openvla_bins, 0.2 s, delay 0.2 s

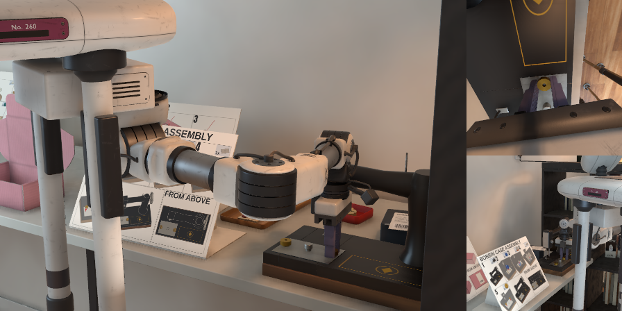R 210 199 1519, 1 97 25, -43 23 -87, 23. Base. Camera 1505, 0 -97 -26

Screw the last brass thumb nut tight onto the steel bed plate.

128 128 128 128 128 128 89 128 128 128
